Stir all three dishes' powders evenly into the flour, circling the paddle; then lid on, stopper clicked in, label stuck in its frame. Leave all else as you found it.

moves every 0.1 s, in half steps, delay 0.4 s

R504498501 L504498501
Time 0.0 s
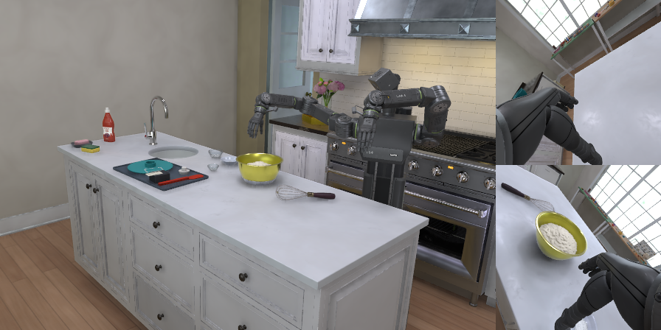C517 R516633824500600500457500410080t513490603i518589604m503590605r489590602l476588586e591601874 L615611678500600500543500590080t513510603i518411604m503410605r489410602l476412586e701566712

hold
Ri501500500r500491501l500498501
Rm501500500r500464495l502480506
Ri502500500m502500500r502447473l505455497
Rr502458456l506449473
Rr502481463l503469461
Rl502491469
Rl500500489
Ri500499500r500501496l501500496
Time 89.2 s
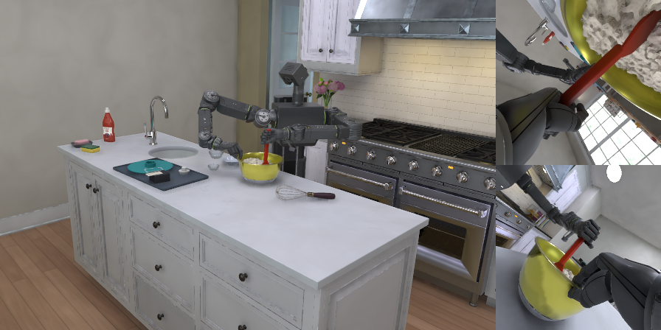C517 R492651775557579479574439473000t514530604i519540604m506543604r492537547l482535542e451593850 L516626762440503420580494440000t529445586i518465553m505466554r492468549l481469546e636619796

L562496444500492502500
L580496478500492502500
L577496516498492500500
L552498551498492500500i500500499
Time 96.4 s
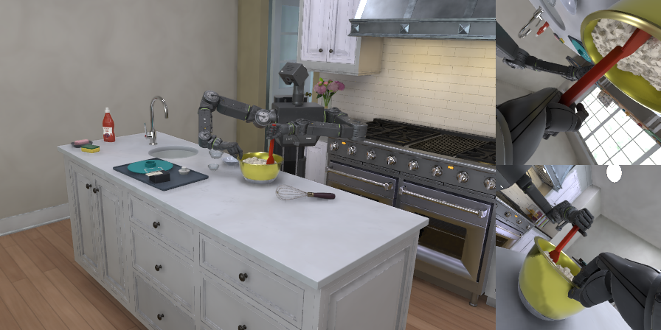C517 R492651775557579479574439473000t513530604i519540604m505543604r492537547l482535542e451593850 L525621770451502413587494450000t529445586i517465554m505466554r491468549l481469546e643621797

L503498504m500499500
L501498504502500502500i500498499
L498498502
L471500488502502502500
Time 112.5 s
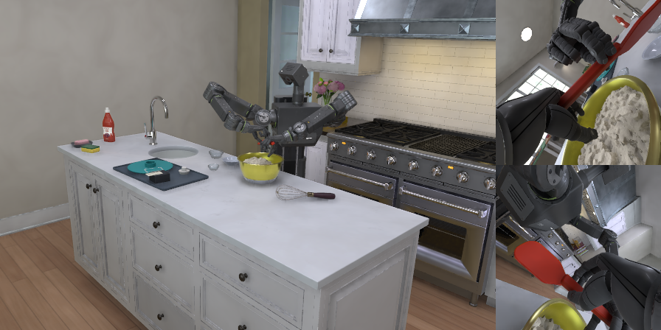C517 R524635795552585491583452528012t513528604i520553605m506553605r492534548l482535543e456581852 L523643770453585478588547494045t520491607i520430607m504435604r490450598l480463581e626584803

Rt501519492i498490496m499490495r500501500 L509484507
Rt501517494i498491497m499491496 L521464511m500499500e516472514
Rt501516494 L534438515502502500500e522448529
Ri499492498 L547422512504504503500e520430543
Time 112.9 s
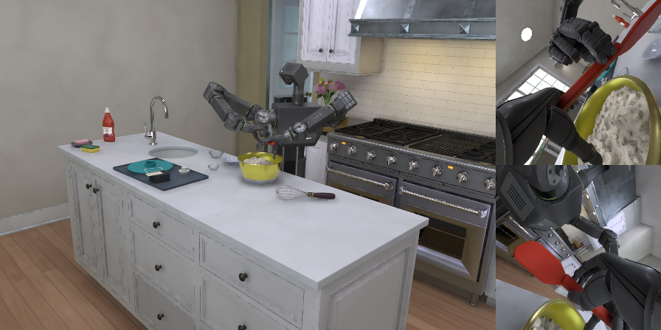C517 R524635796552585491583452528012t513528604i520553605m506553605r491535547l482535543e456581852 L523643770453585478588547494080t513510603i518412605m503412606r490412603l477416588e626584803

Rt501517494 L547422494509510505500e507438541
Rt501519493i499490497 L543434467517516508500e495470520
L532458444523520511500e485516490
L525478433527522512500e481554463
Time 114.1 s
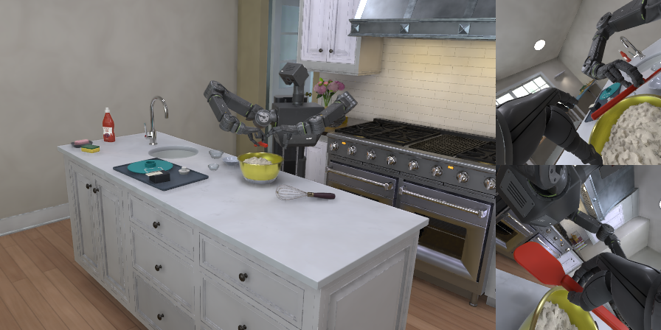C517 R516638793549587489586454519013t513527604i520552605m505552605r492536547l482535543e456580854 L536625756443581509581558489080t513511603i518411604m503410605r490411602l476412586e626585803

R388532465512538516500t501519493i498491497
R387532467512538518500t501517493m499491496
R387532467512538518500t501516494i498492497
R388532465512538518500m499492496
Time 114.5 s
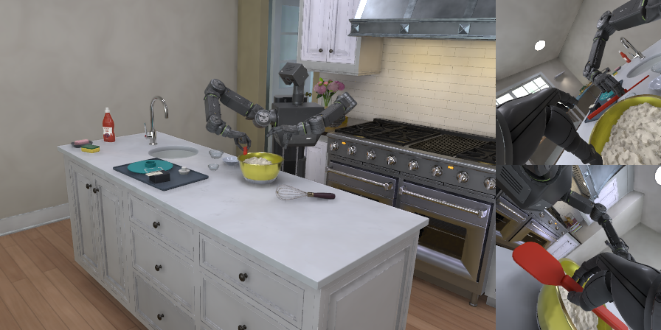C517 R499643788540591487591459500012t513527604i520552605m506553605r492536547l482535543e458578855 L536625756442581509581558489080t513511603i518411604m503410605r490411602l476412586e626586802

R388532465512538518500t502517494m499491496
R388532465512538518500t502518493i499491497
R388532465510538517500t502519493
R388532465510538517500m499490496
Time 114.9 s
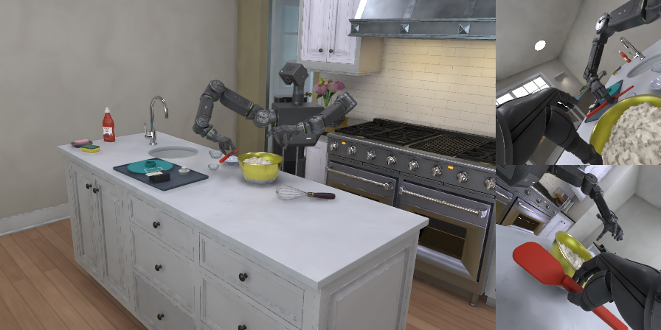C517 R475650780527595487591470472013t513527604i520552605m506553605r492536547l482535543e457578852 L536625756442581509581558489080t513511603i518411604m503410605r490411602l476412586e626586802

R388532465510538517500
R388532465510540517500
R390534465510538517500
R394538466508538515500
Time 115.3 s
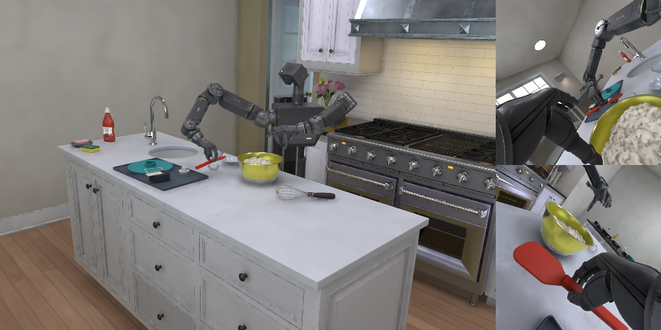C517 R454656773515598489585481450012t513527604i520552605m505552605r492536547l482535543e456582847 L536625756442581509581558489080t513511603i518411604m503410605r490411602l476412586e626586802

R413548472506530513500e494560455
R438558482505522511500
R467558492
R486548500501506504500
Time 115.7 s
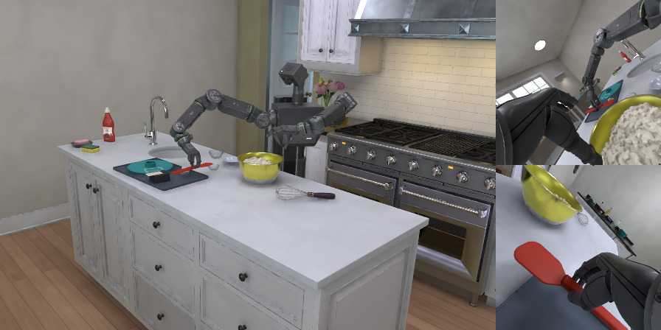C517 R436661768505600493574492433012t513527604i520552605m505552605r492536547l482535543e454589839 L536625756442581509581558489080t513511603i518411604m503410605r490411602l476412586e626586802

R497530504
R501514504
hold
hold
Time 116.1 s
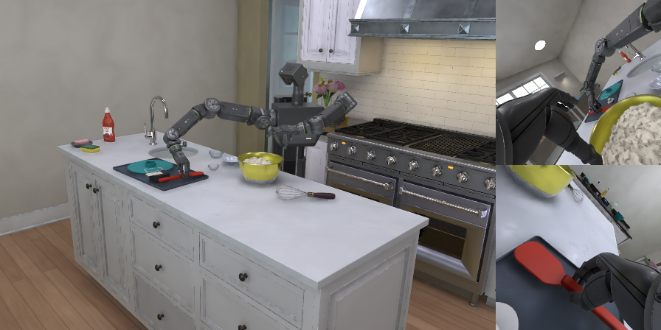C517 R423671763498600497564499423012t513527604i520552605m505552605r492536547l482535543e452599832 L536625756442581509581558489080t513511603i518411604m503410605r490411602l476412586e626586802

Rt501518493i499492497m500491496
Rt500509498i499496499m500496499
Rt500499500i500501500m499500500
Rm500501500
Rt500499500i500502500m500501500
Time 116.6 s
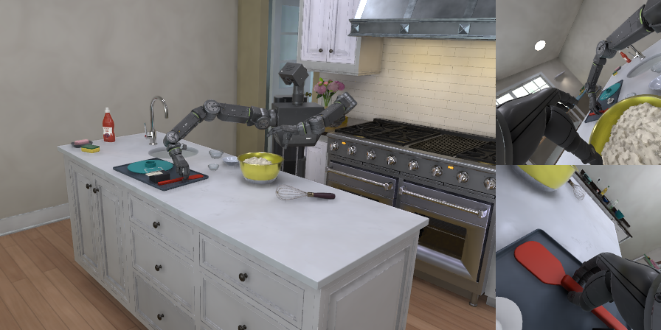C517 R423675763498600497563499422012t513527604i520552605m505552605r492536547l482535543e452602832 L536625756442581509580558489080t513511603i518411604m503410605r490411602l476412586e626586802

Rt500498500i500502500m500502500
Rt500497500i500503500m500503500
Rt500492500i500508500m500507499r500499503l500498502
Rt500491500i500509500l500498505
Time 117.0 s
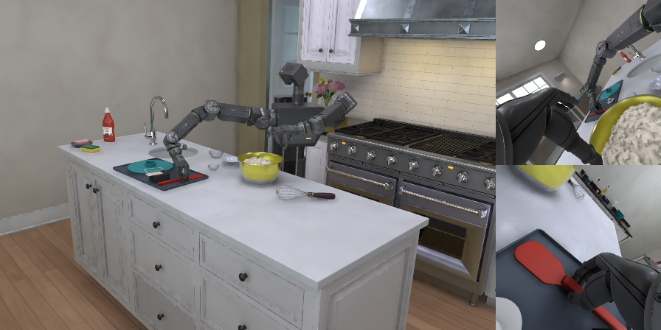C517 R423675763497600497563499422016t512525604i520554605m504554605r492536547l482535543e452602832 L536625756442581509580558489080t513511603i518411604m503410605r490411602l476412586e626586802

Rt500491500i500508500m500504500r500498504l500499503
Ri500505500r500499505l500500502
Rt501496500l500500501
R503496504t500501500r500500503l501500504
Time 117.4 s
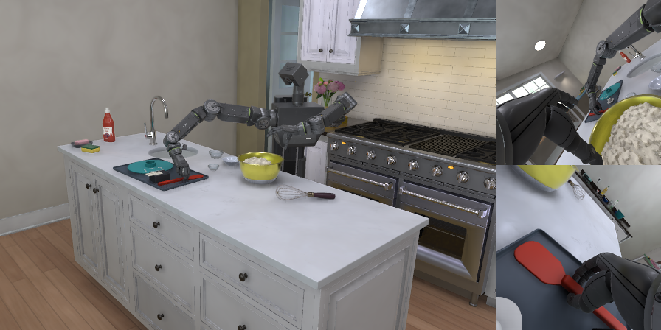C517 R423675763497600497563499422022t512522604i520557605m505558605r492535548l482534543e452602832 L536625756442581509581558489080t513511603i518411604m503410605r490411602l476412586e626586802

R503480504t501510499i500496500m500497499r500500501l501500502
R504456503t501519497i499492499m500492498r500501498l501500500
R504430503502500498500t502526493i499487498m500489496r500500497l500500498
R504416503504498497500t499494502i500500501m501503501r500500501l500500501
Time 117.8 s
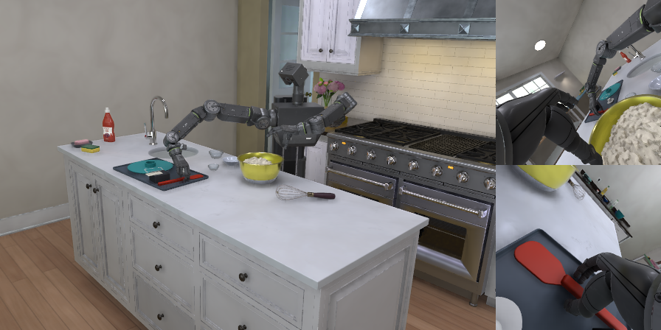C517 R423675763497600497563499422037t512514604i520565605m505562605r492534554l482533547e452602832 L536625756442581509581558489080t513511603i518411604m503410605r490411602l476412586e626586802

R504428503507498495500t499486503r500500502
R504456501r500500502
Rr500500501
hold
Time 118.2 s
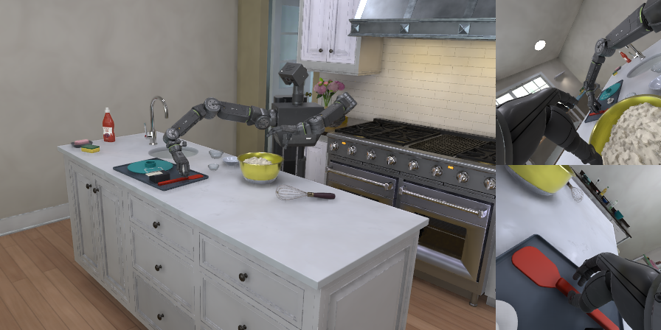C517 R422669763498600497563499422011t514531601i519557604m505554603r492534553l482533548e453598832 L536625756442581509581558489080t513511603i518411604m503410605r490411602l476412586e626586802

R503498504
hold
hold
hold
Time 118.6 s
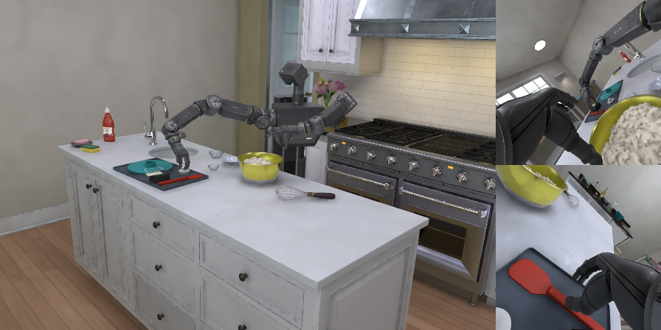C517 R423660763500600500564500423030t513518604i520561606m506561605r492534555l482533550e454595831 L536625756442581509580558489080t513511603i518411604m503410605r490411602l476412586e626586802

hold
hold
hold
hold
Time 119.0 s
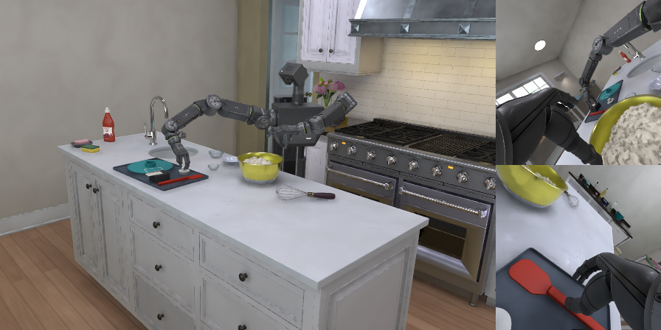C517 R423660763500600500564500423031t512518604i520561606m506561605r492534555l482533550e454595831 L536625756442581509581558489080t513511603i518411604m503410605r490411602l476412586e626586802

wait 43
R503494504 L502496502
R503484504e500490498 L502486502e494494497
R501470504e500476498 L502472502e494478497
R501454504e501460496 L501456504e496462497
R503442504e500452498 L503444504e496452499
R503438504e500448498 L503438504e494450501
R504442503e500452498 L504442503e494452499
R504444503e501452496 L502444502e494452499
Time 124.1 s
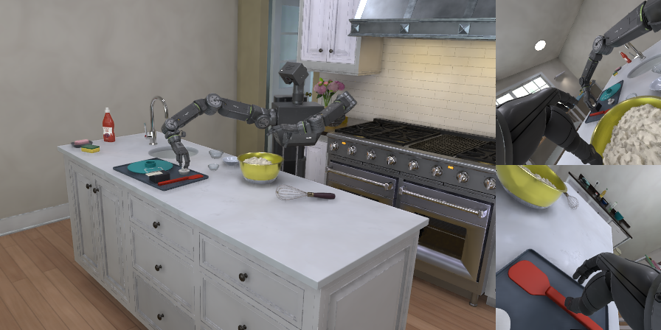C517 R423658763500600500564500423031t512518604i520561606m506561605r492534555l482533550e454593831 L536623756442581509581558489080t513511603i518411604m503410605r490411602l476412586e626584802

R503446504e500452498 L502448502e494452499
R503448504e500452498 L501448504e494454499
R503450504e500454498 L501450504e494456499
R503450504e501456496 L501450504e494456497
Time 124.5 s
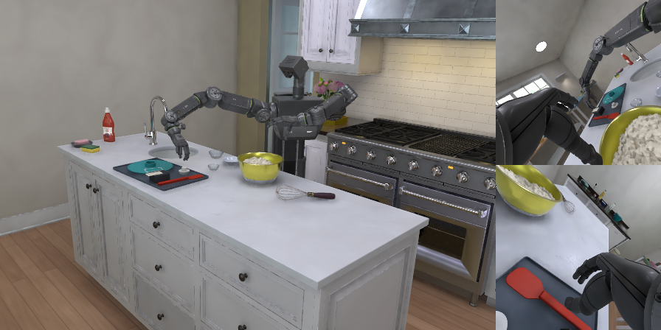C517 R423649763500600500564500423031t512518604i520561606m506561605r492534555l482533550e454583831 L536614756442581509580558489080t513511603i518411604m503410605r490411602l476412586e626574802

R503450504e498456498 L504452503e494456497
R503448504e500454498 L504448503e494454497
R503448504e500454498 L503450504e494454497
R503454504e499458496 L501454504e494458497
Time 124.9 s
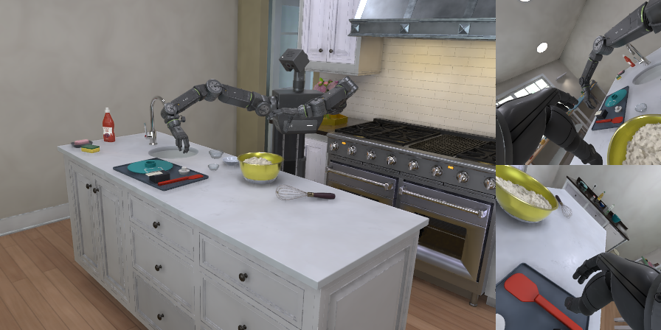C517 R423639763500600500564500423031t512518604i520561606m506561605r492534555l482533550e454574831 L536604756442581509581558489080t513511603i518411604m503410605r490411602l476412586e626565803

R503464504e499464496 L501466504e495464495
hold
hold
hold
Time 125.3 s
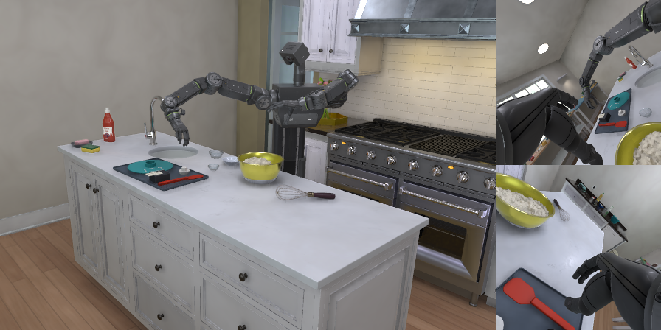C517 R423631763500600500564500423031t512518604i520561606m506561605r492534555l482533550e454565831 L536595756442581509581558489080t513511603i518411604m503410605r490411602l476412586e626556803

hold
L503496504
hold
hold
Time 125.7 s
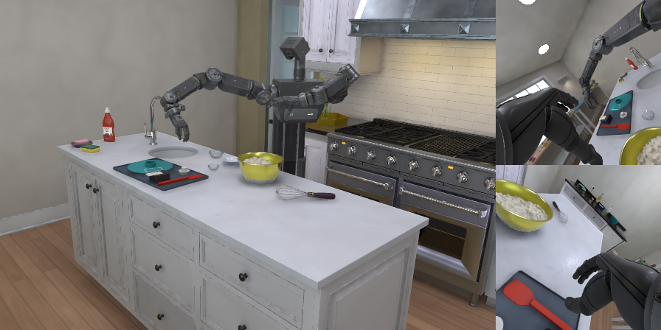C517 R423625763500600500564500423031t512518604i520561606m506561605r492534555l482533550e454560831 L536590756442581509581558489080t513511603i518411604m503410605r490411602l476412586e626551802

R492502515500510502500t500498500i500501499m500502500
R478510525500520502500t500493500i500507499m500507500
R464518540500532502500t500487500i500512500m500513500
R455522548500538502500t500484500i500516500m500516500
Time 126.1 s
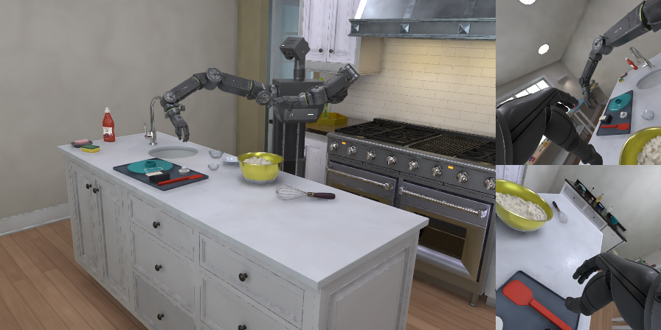C517 R423625763500600500564500423031t512518604i520561606m506561605r492534555l482533550e454560831 L536590756442581509581558489080t513511603i518411604m503410605r490411602l476412586e626551802

R450524554500542502500t500487500i500513500m500513500
R450526556500544502500
R448528556499546504500
R448528556499546504500
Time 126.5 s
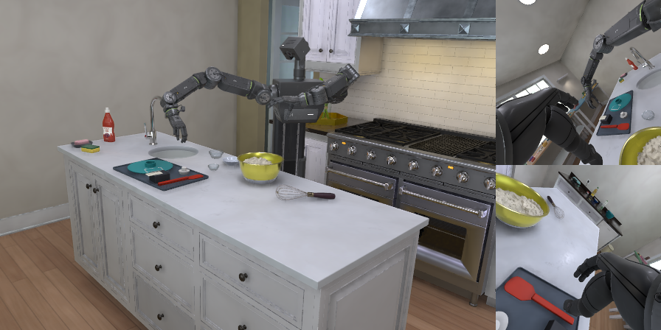C517 R419627766499600500555501417044t512511604i520568605m506568605r492534555l482533550e453559834 L536590756442581509580558489080t513511603i518411604m503410605r490411602l476412586e626551802

R448526556499546504500
R448526558500546502500
R448528558502546502500
R446528555502546502500
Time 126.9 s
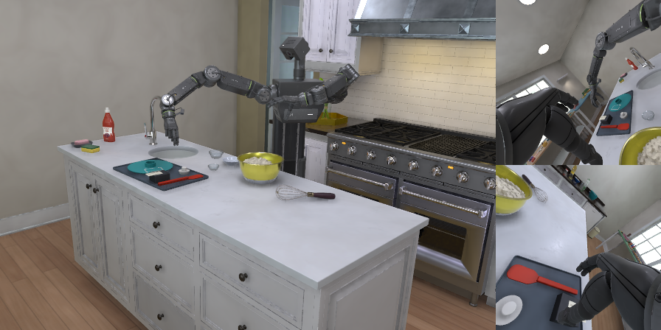C517 R411632774499600500534500406069t512499604i520581605m506581605r492534555l482533550e452558840 L536590756442581509580558489080t513511603i518411604m503410605r490411602l476412586e626551802

R446528555501544504500
R446528555499544504500
R448528556499546504500
R448528556499546504500
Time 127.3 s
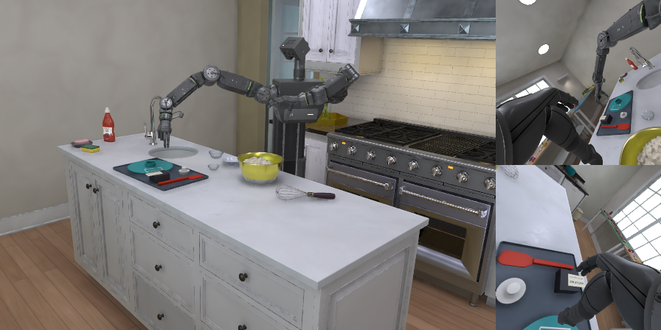C517 R400638785498600500502500400070t512498604i520581605m506581605r492534555l482533550e452558844 L536590756442581509580558489080t513511603i518411604m503410605r490411602l476412586e626551802

R448528556501546504500
R448528554502544502500
R449528552500544502500
R451528550500542502500
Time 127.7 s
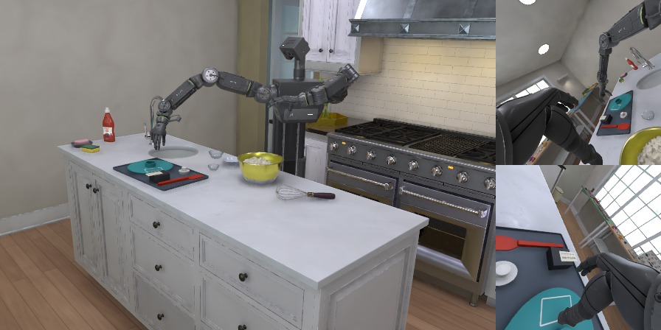C517 R391643794497600501478501403070t512498604i520581605m506581605r492534555l482533550e451560846 L536590756442581509580558489080t513511603i518411604m503410605r490411602l476412586e626551802

R460524543499536504500
R469518534499528504500
R483510522500518502500
hold
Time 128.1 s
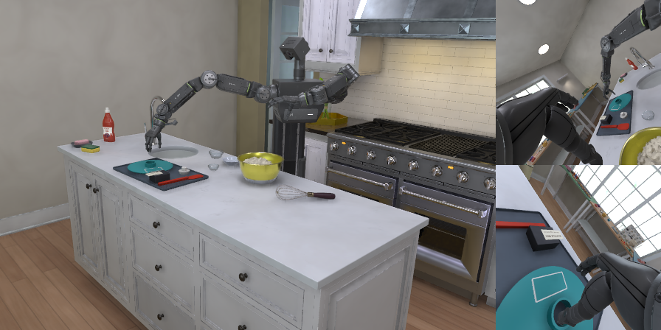C517 R380649804496600503448500415070t512498604i520581605m506581605r492534555l482533550e449564846 L536590756442581509580558489080t513511603i518411604m503410605r490411602l476412586e626551802

hold
hold
hold
hold
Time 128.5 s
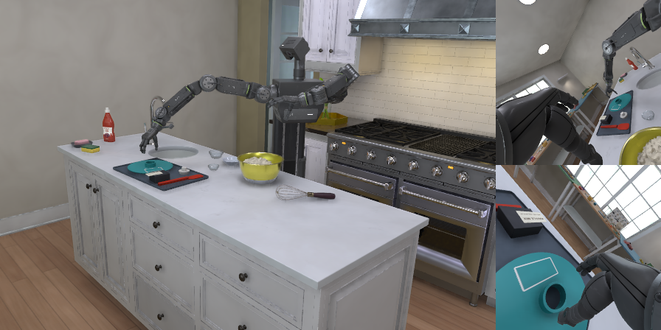C517 R373653811496600503433499426070t512498604i520581605m506581605r492534555l482533550e448568846 L536590756442581509581558489080t513511603i518411604m503410605r490411602l476412586e626551802

R506520503
R508546501
R508568499
R506574499
R506566501
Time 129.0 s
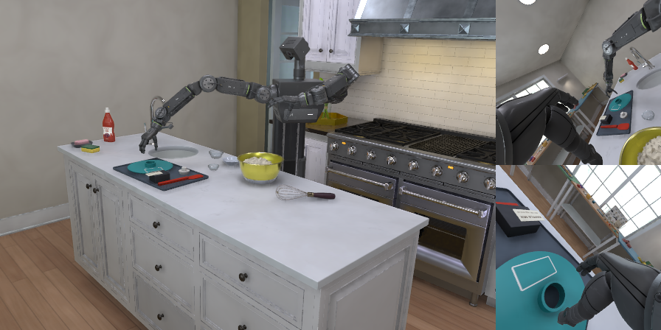C517 R373653811495600503432499427070t512498604i520581605m506581605r492534555l482533550e449568846 L536590756442581509581558489080t513511603i518411604m503410605r490411602l476412586e626551802

R504552503
R504528503
hold
R503500504
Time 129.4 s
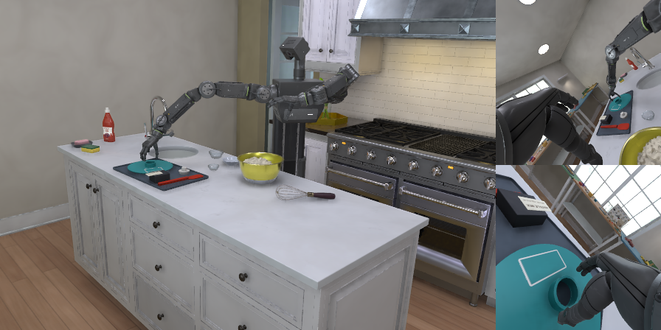C517 R374665810496600503432500427070t512498604i520581605m506581605r492534555l482533550e447576845 L536590756442581509581558489080t513511603i518411604m503410605r490411602l476412586e626551802

R503498504
hold
hold
hold
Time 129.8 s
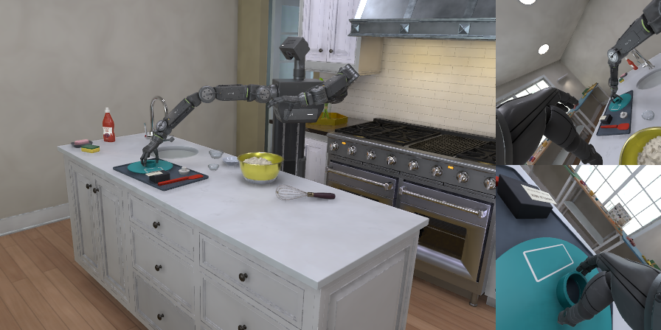C517 R374670810496600503432499427070t512498604i520581605m506581605r492534555l482533550e447582844 L536590756442581509581558489080t513511603i518411604m503410605r490411602l476412586e626551802

hold
Rt500504500i500496500m500497500
Rt500506500i500494500m500495500
Rt500506500i500494500
Rt500506500i500494500m500495500
Rt500506500i500494500m500495500
Rt500505500i500494500m500495500
Rt500500501i501500500m500495500
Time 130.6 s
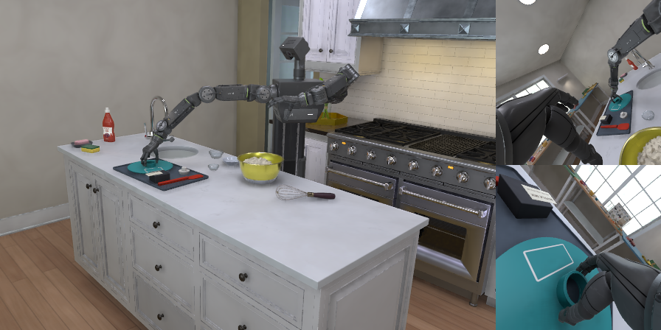C517 R374670810496600503432499427064t512501604i520577605m506578605r492534555l482533550e447582844 L536590756442581509580558489080t513511603i518411604m503410605r490411602l476412586e626551802

Rt501513499i500494500m500495499r500500499
Rt502527496i499488499m499490498r500500497l500500498
Rt503538491i498482498m499484497
R504494503t502535491m499484496l501500498
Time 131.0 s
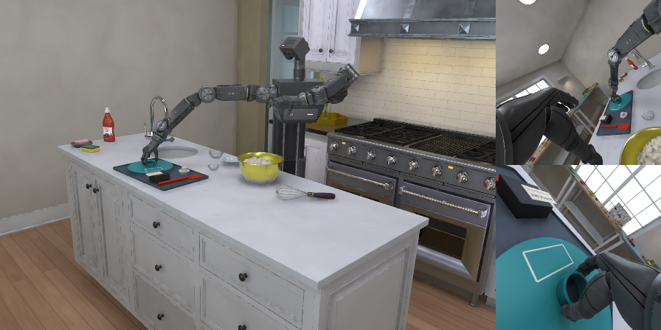C517 R374670810496600503432499427054t512505604i520572605m506572605r492534555l482533550e447582844 L536590756442581509581558489080t513511603i518411604m503410605r490411602l476412586e626551802

R504476503t502536490i498480497m500482496r500500498l501500498
R508452503r500500498
R522422499i499480497r500500498l500500498
R545404494
R577410484500498500500r500500498l500500498
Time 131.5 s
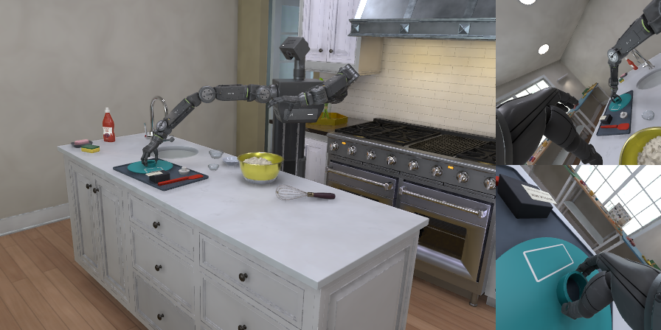C517 R374670810496600503432499427050t513509605i520571605m505572605r492534553l482533548e447582844 L536590756442581509581558489080t513511603i518411604m503410605r490411602l476412586e626551802

R602426477
R619444470
R623454468500498498500r500501498l500501499
R625460468500496498500
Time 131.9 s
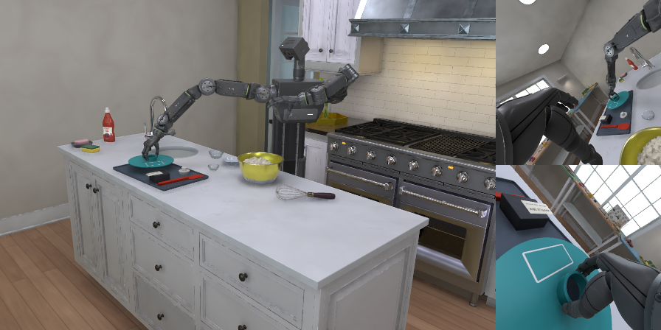C517 R377660809495600503432499427050t512509605i520571605m505572605r492534550l482533546e448569846 L535590756442581509581558489080t513511603i518411604m503410605r490411602l476412586e626551802

R627460469
R628460467
R628460467t504535490r499501499l500501499
R628462467500498498500
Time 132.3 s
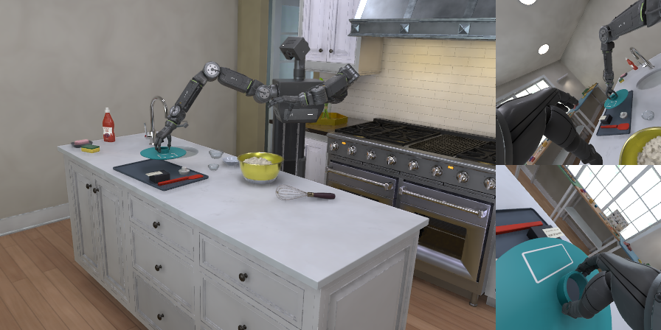C517 R393649805495600504432499426050t512509605i521571605m505572605r492534549l482533544e453551853 L536590756442581509580558489080t513511603i518411604m503410605r490411602l476412586e626551802

R628464467500496498500e525464495
R630470467e519470491
R630474467e514478484
R630478467e509488479
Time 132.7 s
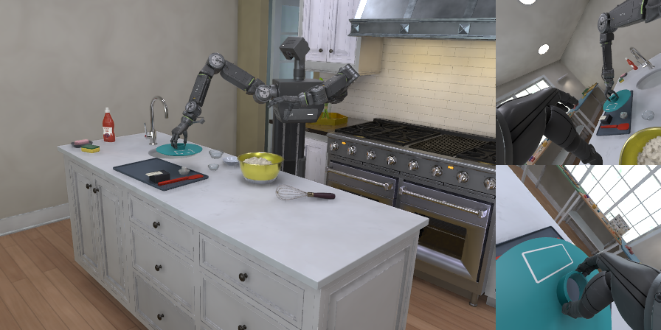C517 R418642798494600504433499425050t512509605i521571605m505572605r492535547l482534543e458541857 L536590756442581509581558489080t513511603i518411604m503410605r490411602l476412586e626551802

R630484467498498498500e502500472
R632488467498496498500e495512465
R632494467e486524454
R632498467e480538441
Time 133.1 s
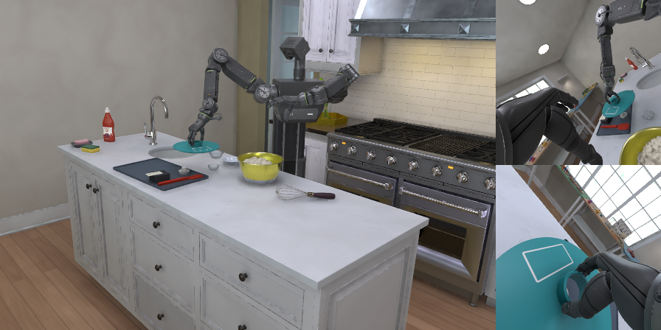C517 R440636791494600504435499424050t513509605i521571605m505572605r491535547l482535543e462536857 L536590756442581509581558489080t513511603i518411604m503410605r490411602l476412586e626551802

R630502465500498498500e475554428
R630502465e475570418
R628502467500498498500e493564400
R628500467e534518380
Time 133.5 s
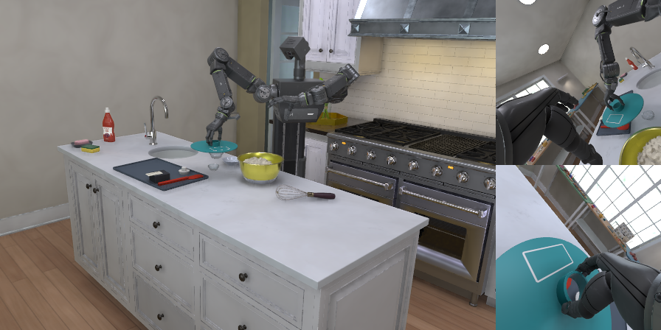C517 R460634786495600503436499424050t513509605i521571605m505572605r491535547l482535543e462536851 L536590756442581509581558489080t513511603i518411604m503410605r490411602l476412586e626551802

R628500467498498500500e583472364
R630502467498496498500e609458367
R625504468
R602502475
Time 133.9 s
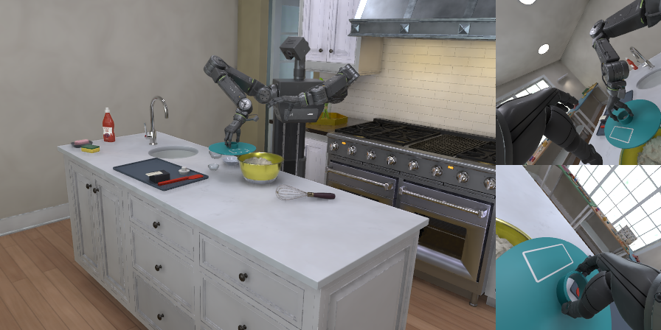C517 R486635778494600504436499423050t513509605i521571605m505572605r491535547l482535543e458547837 L536590756442581509581558489080t513511603i518411604m503410605r490411602l476412586e626551802

R575502482
R542500491
R519498496
R506496501500498500500
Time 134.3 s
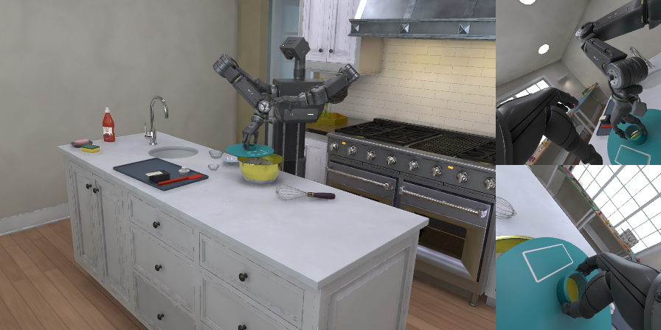C517 R508635772494600503437499422050t513509605i521571605m505572605r491535547l482535543e474542813 L536590756442581509580558489080t513511603i518411604m503410605r490411602l476412586e626551802

R504496503500498500500
hold
L504498503
hold
